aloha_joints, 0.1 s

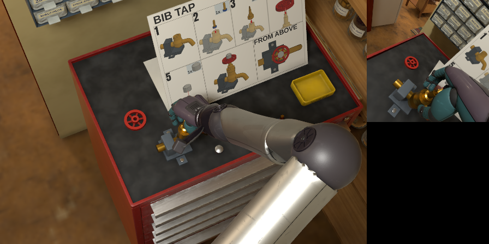R joints 54 63 36 102 24 4 -90, 541 -123 91, 0 0 -100, 91 43 0, 40, tips 15 20 124, 24 74 125, 6 75 126, -10 40 66, -22 39 59. Torso joints 963. Base. Camera 1 29 1300, 42 -11 -90, -19 -98 4
[0.947, 1.102, 0.635, 1.774, 0.424, 0.068, -1.568, 0.41, 0.015, 0.020, 0.124, 0.024, 0.074, 0.125, 0.006, 0.075, 0.126, -0.010, 0.040, 0.066, -0.022, 0.039, 0.059, 0.963, 0.000, 0.000, 0.000]

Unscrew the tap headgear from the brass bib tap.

[0.933, 1.120, 0.733, 1.920, 0.671, -0.478, -1.316, 0.41, 0.015, 0.019, 0.124, 0.024, 0.074, 0.125, 0.006, 0.074, 0.125, -0.010, 0.040, 0.066, -0.021, 0.039, 0.059, 0.963, 0.000, 0.000, 0.000]
